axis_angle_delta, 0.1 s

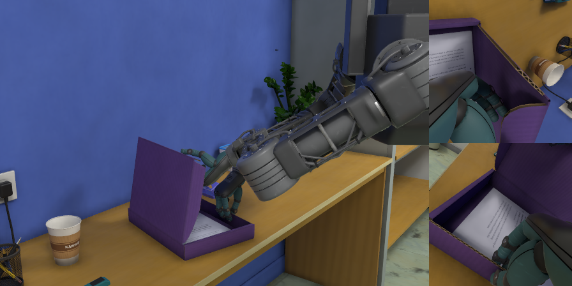R 393 -287 784, 0 0 -100, 78 63 0, 0, tips 15 40 124, 24 52 125, 6 51 125, -10 43 56. L 521 -159 985, 94 -29 16, -21 -16 96, 49, tips 15 -10 125, 23 -73 125, 7 -74 125, -10 -40 66. Base. Camera 368 1159 1374, 5 -97 -24, -100 -5 -1

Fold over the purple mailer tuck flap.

right position: -0.1 0.0 0.0; rotation: -0.76 0.51 -0.41 0.1; thumb: 0.3 3.0 -1.5; index: -0.3 -1.2 -0.5; middle: -0.1 -1.9 -1.3; ring: 0.0 0.0 0.0
left position: -0.2 0.0 0.6; rotation: 0.52 0.80 0.30 0.6; gripper: 2.8; thumb: -0.1 -2.3 -0.3; index: 0.1 -0.2 0.0; middle: 0.0 0.0 0.0; ring: 0.0 0.0 0.0
base: 0.0 0.0 0.0
